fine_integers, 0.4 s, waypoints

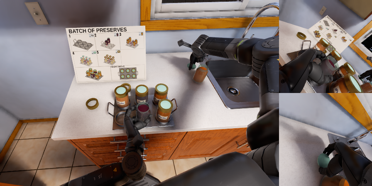R 578 -571 47, 0 0 -100, 64 -77 0, 48, tips 15 14 124, 24 77 125, 6 78 125, -10 41 61, -21 39 55. L 348 -148 69, 55 -81 -21, -83 -56 0, 59, tips 15 -10 125, 24 -83 125, 6 -84 125, -10 -40 58, -21 -40 53. Base. Head -20 50. Camera 64 -30 566, 61 -22 -76, -34 -94 0
57817,-57135,4748,29473,10742,14,4815,1489,1428,12441,2390,7689,12541,633,7798,12516,-1016,4061,6060,-2104,3943,5479,34824,-14751,6894,18209,-9742,14810,5867,1522,-982,12459,2398,-8336,12528,643,-8363,12499,-951,-3984,5843,-2110,-3964,5287,0,0,0,-3507,8683

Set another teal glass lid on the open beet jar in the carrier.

57047,-47298,8566,29487,10753,-13,3361,1747,4927,11524,2169,5883,12196,614,6064,12034,-1008,4168,5801,-2086,3964,5300,34832,-14745,6848,18220,-9744,14802,4394,1786,-4649,11643,2254,-6553,12331,612,-6579,12121,-958,-4042,5728,-2104,-4067,5203,7,6,0,-3504,8683
